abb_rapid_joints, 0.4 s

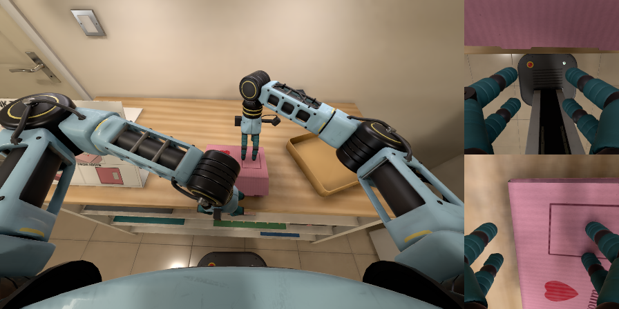R joints 73 17 -74 73 81 -101 -122, 496 -60 87, -19 1 -98, -98 5 19, 87, tips 19 -52 131, 19 51 131, -19 52 131, -19 -51 131. L joints 89 23 -95 136 -101 89 20, 272 28 109, 12 0 -99, -6 -100 -1, 46, tips 19 31 131, 19 -32 132, -19 -31 131, -19 31 131. Torso joints 727. Base. Head 0 54. Camera 128 0 557, 58 0 -82, 0 -100 0
T_ROB_R: MoveAbsJ [73.4,16.8,-74.1,73.0,80.8,-101.3,-122.4], vmax, fine, tool0;
T_ROB_R: g_MoveTo 86.7;
T_ROB_R: Set_thumb [18.6,-51.6,130.9];
T_ROB_R: Set_index [18.6,51.4,131.2];
T_ROB_R: Set_middle [-18.6,52.4,131.1];
T_ROB_R: Set_ring [-18.6,-51.1,131.1];
T_ROB_L: MoveAbsJ [89.3,23.3,-95.4,135.9,-101.2,89.4,19.7], vmax, fine, tool0;
T_ROB_L: g_MoveTo 46.5;
T_ROB_L: Set_thumb [18.8,31.1,131.4];
T_ROB_L: Set_index [18.6,-31.6,131.6];
T_ROB_L: Set_middle [-18.6,-31.0,131.3];
T_ROB_L: Set_ring [-18.6,31.2,131.1];
Set_torso [726.8];
Set_base [0.0,0.0,0.0];
Set_head [0.1,54.4];

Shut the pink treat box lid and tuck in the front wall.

T_ROB_R: MoveAbsJ [71.3,14.5,-74.8,67.2,81.4,-101.1,-125.5], vmax, fine, tool0;
T_ROB_R: g_MoveTo 86.9;
T_ROB_R: Set_thumb [18.6,-51.0,130.9];
T_ROB_R: Set_index [18.6,51.7,131.1];
T_ROB_R: Set_middle [-18.6,51.4,131.2];
T_ROB_R: Set_ring [-18.6,-51.0,131.1];
T_ROB_L: MoveAbsJ [87.5,13.3,-96.4,128.0,-102.9,88.9,22.1], vmax, fine, tool0;
T_ROB_L: g_MoveTo 46.4;
T_ROB_L: Set_thumb [18.8,30.8,131.4];
T_ROB_L: Set_index [18.6,-31.7,131.5];
T_ROB_L: Set_middle [-18.6,-31.7,131.6];
T_ROB_L: Set_ring [-18.6,31.4,131.2];
Set_base [0.1,-0.1,0.0];
